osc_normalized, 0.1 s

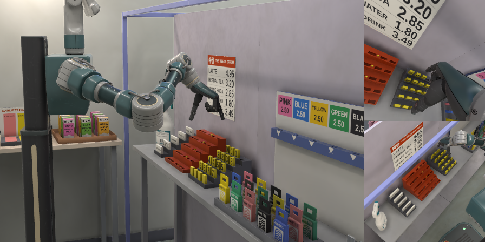R 536 -114 229, 0 0 -100, 100 0 0, 72, tips 15 -12 123, 15 105 124, 6 44 75, -10 40 66, -21 38 62. Base. Camera 218 -1996 519, 12 98 -16, 99 -12 0

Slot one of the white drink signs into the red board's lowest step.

[-0.008, 0.041, -0.008, 0.000, 0.000, 0.000, -0.25, 0.000, 0.035, 0.003, 0.000, -0.037, 0.001, 0.000, 0.000, 0.000, 0.000, 0.000, 0.000, 0.000, 0.000, 0.000, 0.000, 0.000, 0.000]
